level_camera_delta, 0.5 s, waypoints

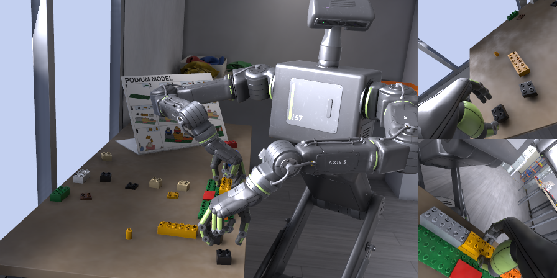R 83 499 1310, 0 100 -1, 100 0 -9, 27, tips 16 26 124, 23 68 125, 7 67 125, -10 42 56, -22 41 51. L 67 495 960, -1 100 0, 100 1 5, 46, tips 15 -16 124, 24 -77 125, 7 -77 125, -10 -40 66, -21 -40 59. Base. Camera 1293, 2 27 96, 100 -6 0

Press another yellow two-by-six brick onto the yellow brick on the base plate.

R500505500500500500485t502517495i500493498m499490497r500501500l500501499 L500500500t500500500i500500500l500500500 B500500500
